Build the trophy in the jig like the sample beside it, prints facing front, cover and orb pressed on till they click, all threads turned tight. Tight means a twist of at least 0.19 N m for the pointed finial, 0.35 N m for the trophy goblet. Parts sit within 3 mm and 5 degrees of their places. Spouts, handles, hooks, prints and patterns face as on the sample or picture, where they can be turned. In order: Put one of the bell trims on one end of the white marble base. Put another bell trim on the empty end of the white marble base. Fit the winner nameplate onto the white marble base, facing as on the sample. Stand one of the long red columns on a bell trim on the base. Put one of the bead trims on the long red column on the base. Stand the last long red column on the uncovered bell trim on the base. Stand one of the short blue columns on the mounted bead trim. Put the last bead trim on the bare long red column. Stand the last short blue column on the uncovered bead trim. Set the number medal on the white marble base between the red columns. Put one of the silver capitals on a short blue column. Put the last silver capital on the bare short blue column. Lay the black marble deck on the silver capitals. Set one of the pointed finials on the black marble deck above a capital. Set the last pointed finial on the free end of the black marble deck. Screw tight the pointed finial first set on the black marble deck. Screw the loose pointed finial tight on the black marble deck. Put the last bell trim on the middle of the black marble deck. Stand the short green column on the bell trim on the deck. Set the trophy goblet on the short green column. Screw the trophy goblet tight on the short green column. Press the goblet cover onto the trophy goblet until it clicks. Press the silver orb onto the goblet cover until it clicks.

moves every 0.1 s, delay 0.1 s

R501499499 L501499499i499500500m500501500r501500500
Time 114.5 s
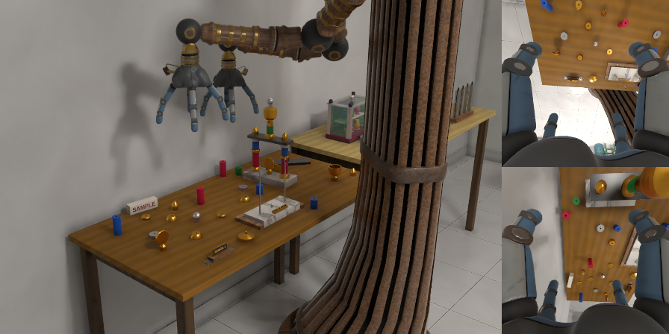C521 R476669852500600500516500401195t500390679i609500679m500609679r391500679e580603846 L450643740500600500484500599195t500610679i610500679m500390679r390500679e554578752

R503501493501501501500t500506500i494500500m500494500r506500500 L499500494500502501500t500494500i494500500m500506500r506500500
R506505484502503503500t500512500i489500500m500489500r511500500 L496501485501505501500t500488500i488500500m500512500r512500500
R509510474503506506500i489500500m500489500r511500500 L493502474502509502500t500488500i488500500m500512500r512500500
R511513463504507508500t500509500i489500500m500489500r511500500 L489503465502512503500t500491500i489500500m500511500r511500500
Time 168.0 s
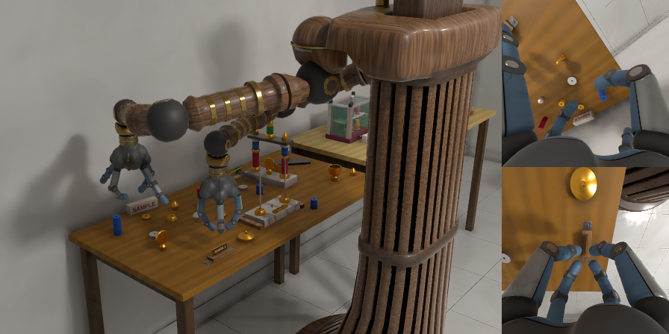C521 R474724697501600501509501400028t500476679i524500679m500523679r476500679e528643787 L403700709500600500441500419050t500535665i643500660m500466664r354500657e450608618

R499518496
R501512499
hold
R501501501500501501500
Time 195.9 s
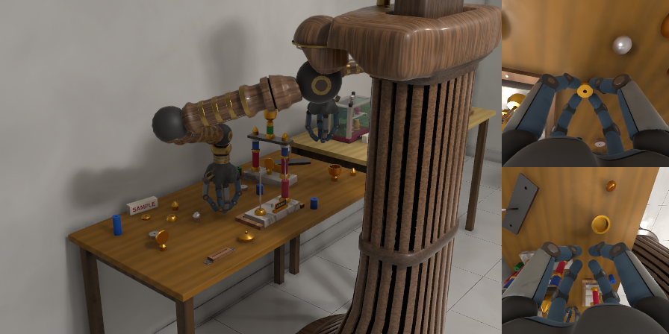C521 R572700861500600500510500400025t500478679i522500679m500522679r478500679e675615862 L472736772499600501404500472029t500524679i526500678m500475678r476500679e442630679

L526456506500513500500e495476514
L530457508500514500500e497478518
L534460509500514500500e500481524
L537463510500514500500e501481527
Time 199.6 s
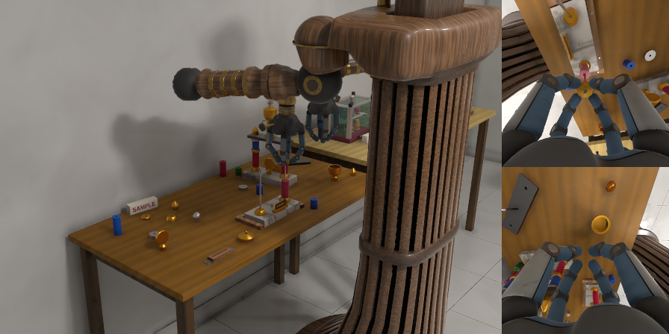C521 R572700861500600500510500400025t500478679i522500679m500522679r478500679e675615862 L530700790499600500402499518030t500524679i525500678m500475679r476500679e451612725

L501522498
L500521499
L500519499
L500517499
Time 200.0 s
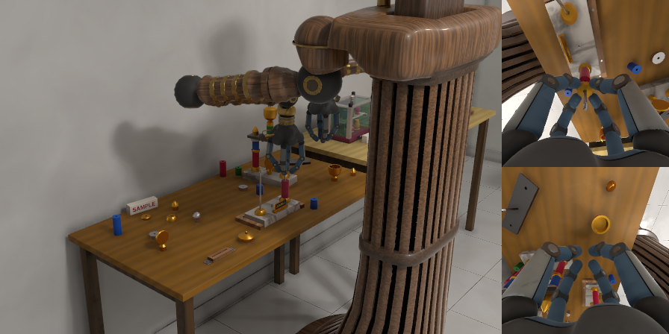C521 R572700861500600500510500400025t500478679i522500679m500522679r478500679e675615862 L530709790499600500402499518030t500524679i525500678m500475679r476500679e452618725

L500512498e502505501
L500508498
hold
Lm500505498
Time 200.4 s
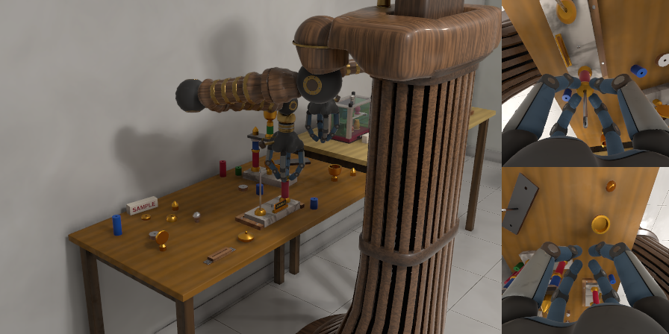C521 R572700861500600500510500400025t500478679i522500679m500522679r478500679e675615862 L530715790499600500402499518030t500524679i525500678m500475679r476500679e453621725

L500499499
hold
Lt500498499i497500499m500503499r503500499
L500500499t500499500i499500500m500501500r501500500
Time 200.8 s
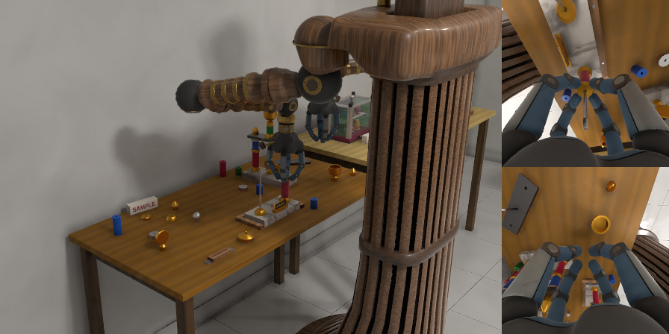C521 R572700861500600500510500400025t500478679i522500679m500522679r478500679e675615862 L530716790499600501402499518030t500524679i525500678m500475679r476500679e453621725

Lt500501500i501500500m500499500r499500500
Lt500501500i501500500m500499500
L500498498t500502500i502500500m500498500r498500500
L500492498t500503500i503500500m500497500r497500500
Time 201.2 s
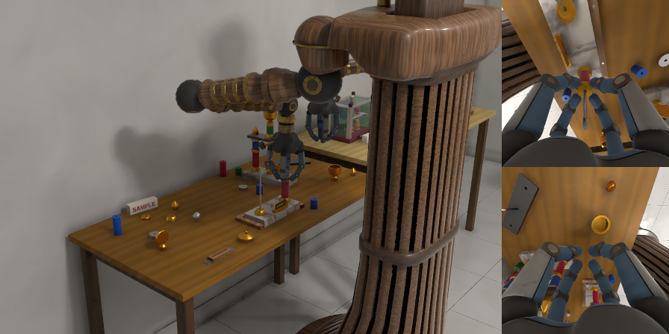C521 R572700861500600500510500400025t500478679i522500679m500522679r478500679e675615862 L530716790499600501402499518032t500526679i527500679m500474679r475500679e453621725

L500484499t500505500i505500500m500495500r494500500
L501471499501500500500t500505500i504500500
L501460498501499501500e496478501
L500457498501498501500e496475501
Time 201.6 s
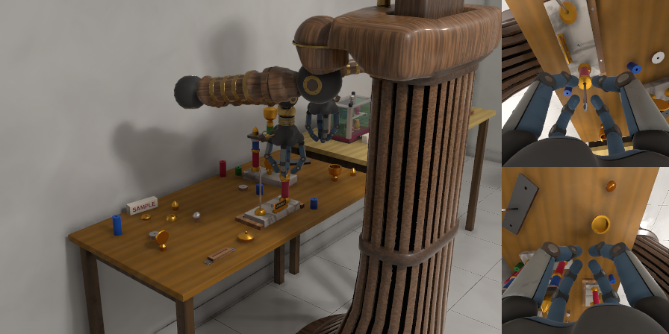C521 R572700861500600500510500400025t500478679i522500679m500522679r478500679e675615862 L530709790499600501402499518040t500530679i531500679m500470679r470500679e452618725

L500462499502498501500t500499500i499500500m500501500r501500500e497477501
L497470503
L493478508501499500500
L484487519502498501500
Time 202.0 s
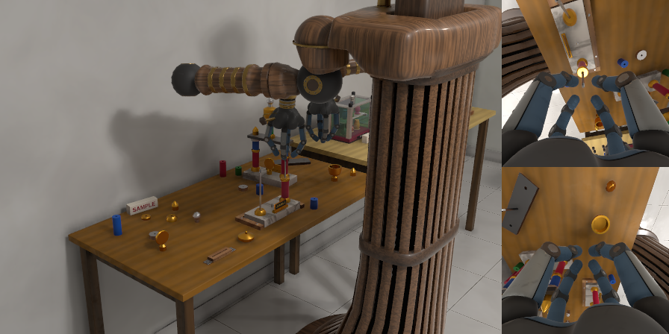C521 R572700861500600500510500400025t500478679i522500679m500522679r478500679e675615862 L530691792498600504401497515041t500530679i531500679m500470679r470500679e450608725

L476494530502498501500
L472500537502497501500e502499504
L469504540503497502500e504499507
L468507541504497502500e505502508
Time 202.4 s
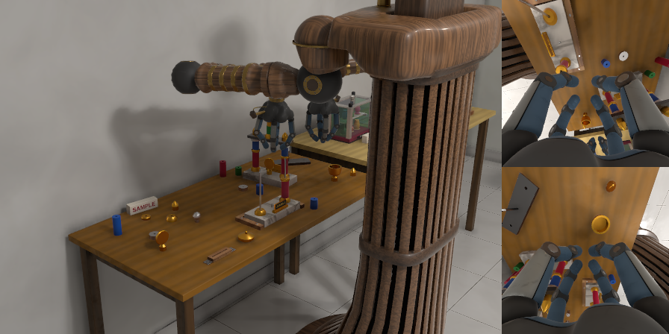C521 R572700861500600500510500400025t500478679i522500679m500522679r478500679e675615862 L519689806496600506401495511041t500530679i530500679m500470679r470500679e451606725

L469509541505497502500e506505509
L469511540505496502500e507507510
L469512540505496502500e508508511
L469513540505497502500e510509514
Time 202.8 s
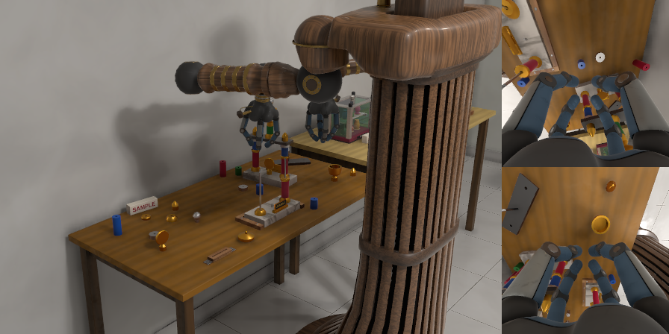C521 R572700861500600500510500400025t500478679i522500679m500522679r478500679e675615862 L504694824493599511400493506041t500530679i530500679m500470679r470500679e453607729

L470514540505497502500e511511514
L470515540505497502500e513512516
L470516540505497503500e515511518
L470517539505497503500e517513519
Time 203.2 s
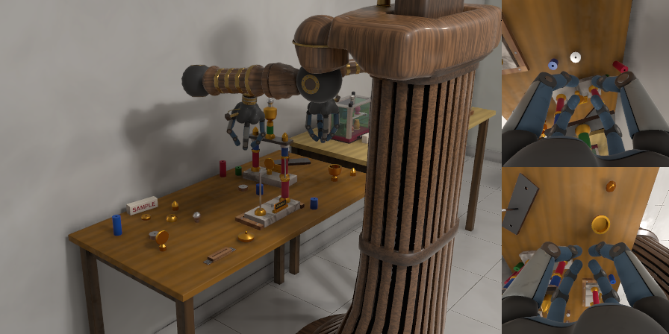C521 R572700861500600500510500400025t500478679i522500679m500522679r478500679e675615862 L490700842490598516400490501041t500530679i530500679m500470679r470500679e457611735

L470518538504497502500e520514521
L471520538504497502500e523514522
L472523537505497502500e526517524
L474525534505497502500e529520525
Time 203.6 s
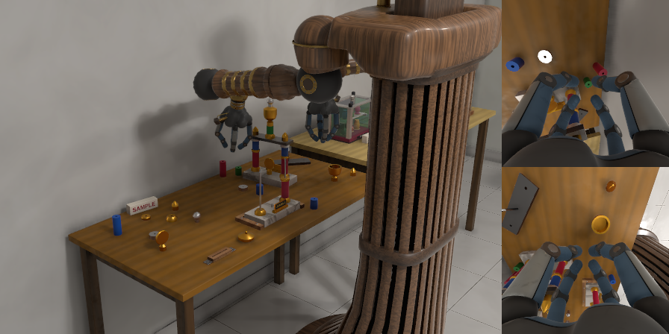C521 R572700861500600500510500400025t500478679i522500679m500522679r478500679e675615862 L477709860488597519401488496041t500530679i530500679m500470679r470500679e466616744

L477526530504497503500e533520525
L483527522504498503500e530518522
L489524514
L494518506502499501500
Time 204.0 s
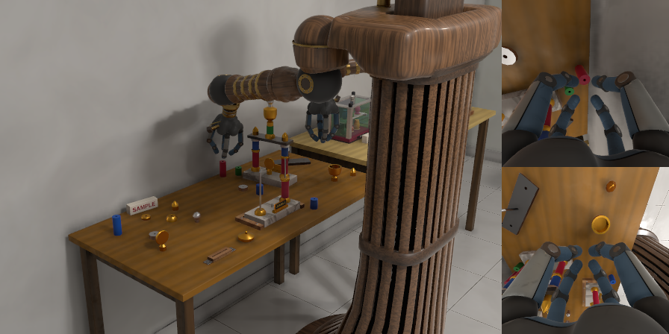C521 R572700861500600500510500400025t500478679i522500679m500522679r478500679e675615862 L467720872485596522401486492041t500530679i530500679m500470679r470500679e478623754

L498511502502499501500
L501505499
L501501498
hold
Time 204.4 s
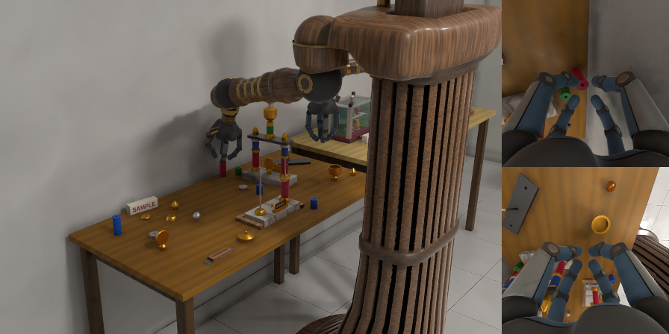C521 R572700861500600500510500400025t500478679i522500679m500522679r478500679e675615862 L466725874484596524401486491041t500530679i530500679m500470679r470500679e482627756

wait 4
L501498498
hold
hold
hold
L500502498
L500505498
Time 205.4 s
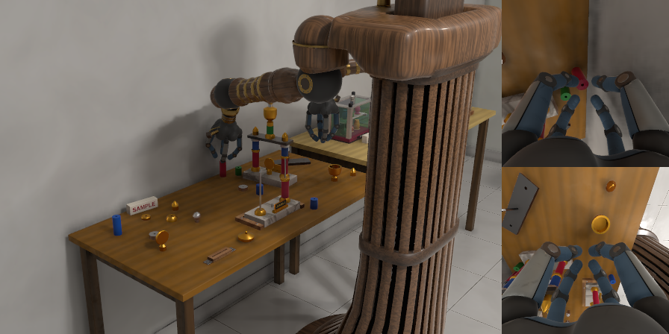C521 R572700861500600500510500400025t500478679i522500679m500522679r478500679e675615862 L466725874484596524402485491041t500530679i530500679m500470679r470500679e481627756

L501510499
L501513499
L501515498
L501514498
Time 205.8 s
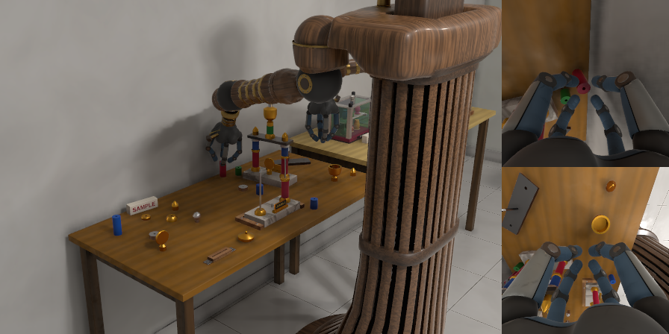C521 R572700861500600500510500400025t500478679i522500679m500522679r478500679e675615862 L466729874484596524401486491041t500530679i530500679m500470679r470500679e484629757

L500511498
L500507497
hold
hold
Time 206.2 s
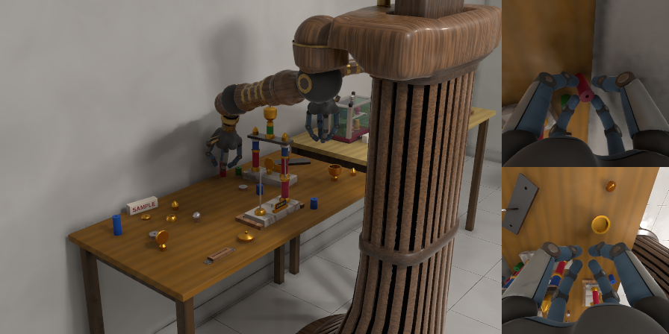C521 R572700861500600500510500400025t500478679i522500679m500522679r478500679e675615862 L466735874484596524401486491041t500530679i530500679m500470679r470500679e487633758

hold
L500499498t500494500i495500500m500506500r505500500
hold
Lt500494500m500506500r506500500
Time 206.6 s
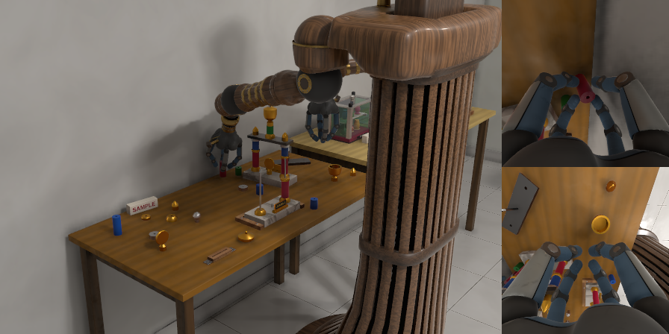C521 R572700861500600500510500400025t500478679i522500679m500522679r478500679e675615862 L466735874484596524402486491036t500528679i529500679m500472679r472500679e487633758

Lt500494500i495500500m500506500r506500500
Lt500494500i495500500m500506500r506500500
Lt500496499i495500500m500503499r506500499
Li499500500m500503499r502500499
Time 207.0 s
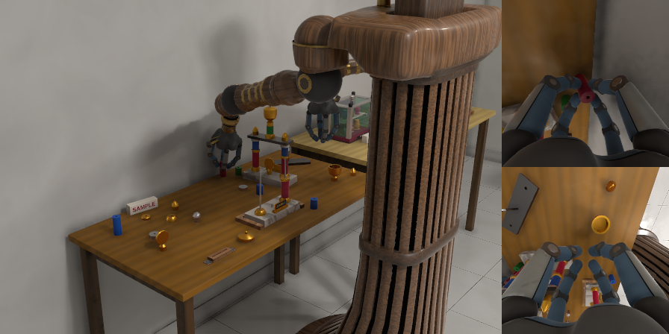C521 R572700861500600500510500400025t500478679i522500679m500522679r478500679e675615862 L466735874484596524402486491025t500522680i524500679m500477680r477500680e487633758

Lt500495497i495500497m500508496r506500496
hold
hold
Lr505500498
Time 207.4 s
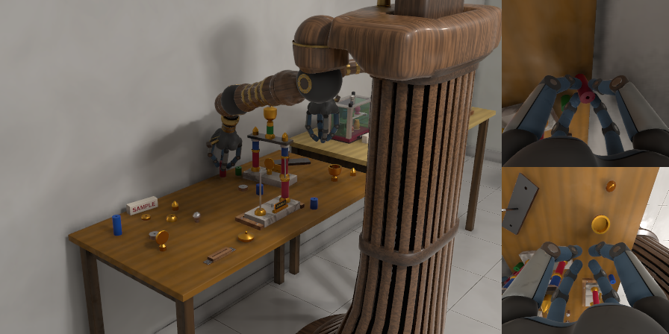C521 R572700861500600500510500400025t500478679i522500679m500522679r478500679e675615862 L466735874484596524401486491024t500521679i523499679m500477680r478499679e487633758

hold
hold
R500498498t500495500i505500500m500505500r495500500 L501491498501499500500
R500497498t500492500i508500500m500508500r492500500 L501483497501498500500
R500496498 L502471491500496500500e484483495
